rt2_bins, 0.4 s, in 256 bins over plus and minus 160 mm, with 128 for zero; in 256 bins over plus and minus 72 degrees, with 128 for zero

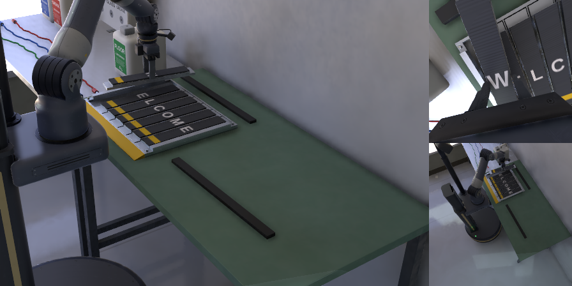R 512 289 92, 0 -1 -100, -16 -99 0, 49. Base. Camera -513 -1577 1026, 50 71 -50, 82 -57 2

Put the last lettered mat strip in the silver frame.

0 125 147 128 128 128 141 163 128 128 128
